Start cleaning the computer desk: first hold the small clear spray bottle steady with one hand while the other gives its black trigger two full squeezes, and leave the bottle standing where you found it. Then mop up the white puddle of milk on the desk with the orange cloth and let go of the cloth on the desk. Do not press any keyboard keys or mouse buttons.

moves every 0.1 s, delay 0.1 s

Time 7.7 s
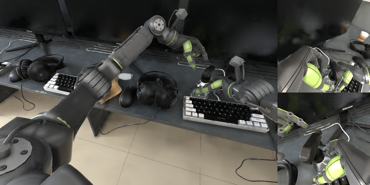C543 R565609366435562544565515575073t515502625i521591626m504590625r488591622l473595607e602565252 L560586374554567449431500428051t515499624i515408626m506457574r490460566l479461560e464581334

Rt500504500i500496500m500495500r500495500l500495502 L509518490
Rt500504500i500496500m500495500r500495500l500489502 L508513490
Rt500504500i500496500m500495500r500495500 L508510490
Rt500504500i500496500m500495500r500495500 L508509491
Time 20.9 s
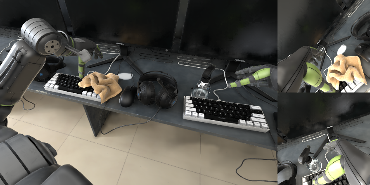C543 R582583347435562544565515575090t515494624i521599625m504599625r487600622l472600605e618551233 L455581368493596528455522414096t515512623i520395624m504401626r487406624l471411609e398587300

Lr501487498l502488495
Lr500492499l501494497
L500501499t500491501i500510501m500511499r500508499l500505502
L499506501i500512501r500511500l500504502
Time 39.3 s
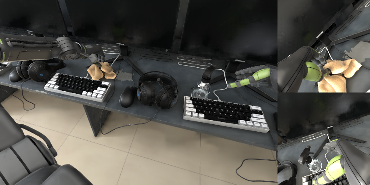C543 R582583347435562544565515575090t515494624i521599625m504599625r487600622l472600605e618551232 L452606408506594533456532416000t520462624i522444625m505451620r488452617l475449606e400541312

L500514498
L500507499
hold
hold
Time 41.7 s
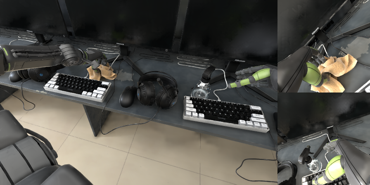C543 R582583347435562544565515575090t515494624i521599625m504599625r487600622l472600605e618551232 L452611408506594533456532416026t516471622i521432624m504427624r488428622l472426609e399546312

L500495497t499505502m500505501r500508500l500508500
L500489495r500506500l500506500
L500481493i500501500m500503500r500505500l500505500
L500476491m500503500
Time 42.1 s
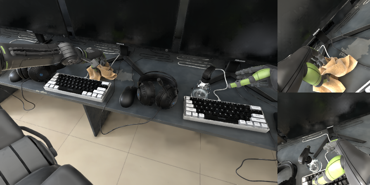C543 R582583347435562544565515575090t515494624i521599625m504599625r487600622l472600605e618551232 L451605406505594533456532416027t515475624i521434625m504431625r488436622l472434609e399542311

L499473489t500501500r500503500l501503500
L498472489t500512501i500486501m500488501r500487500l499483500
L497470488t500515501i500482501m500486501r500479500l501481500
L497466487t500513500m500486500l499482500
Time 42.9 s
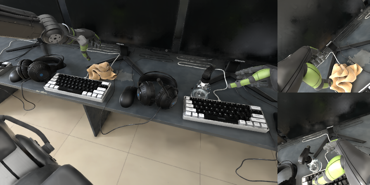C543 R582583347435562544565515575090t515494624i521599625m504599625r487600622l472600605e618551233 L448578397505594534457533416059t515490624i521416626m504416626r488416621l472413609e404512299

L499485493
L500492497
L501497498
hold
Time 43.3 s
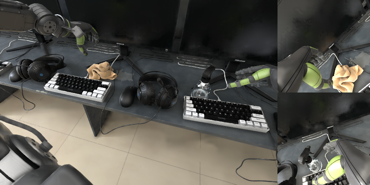C543 R582583347435562544565515575090t515494624i521599625m504599625r487600622l472600605e618551233 L448576396505594533457532416060t515491624i521416626m504416626r488416621l472413609e402513296

hold
hold
hold
hold
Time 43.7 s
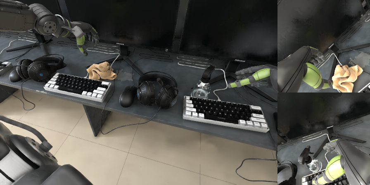C543 R582583347435562544565515575090t515494624i521599625m504599625r487600622l472600605e618551233 L448576396505594533457532416060t515491624i521416626m504416626r488416621l472413609e402513296

hold
hold
hold
hold
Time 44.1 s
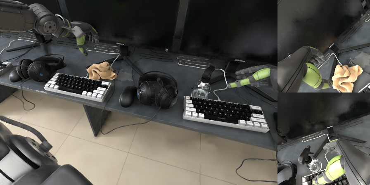C543 R582583347435562544565515575090t515494624i521599625m504599625r487600622l472600605e618551233 L448576396505594533457532416060t515491624i521416626m504416626r488416621l472413609e402513296

hold
hold
hold
hold
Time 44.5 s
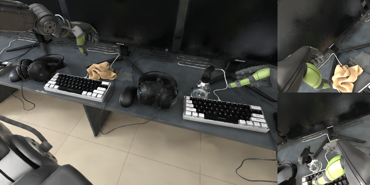C543 R582583347435562544565515575090t515494624i521599625m504599625r487600622l472600605e618551233 L448576396505594533457532416060t515491624i521416626m504416626r488416621l472413609e402513296

hold
hold
hold
hold
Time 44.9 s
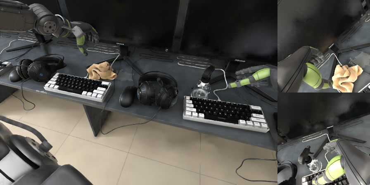C543 R582583347435562544565515575090t515494624i521599625m504599625r487600622l472600605e618551233 L448576396505594533457532416060t515491624i521416626m504416626r488416621l472413609e402513296

done
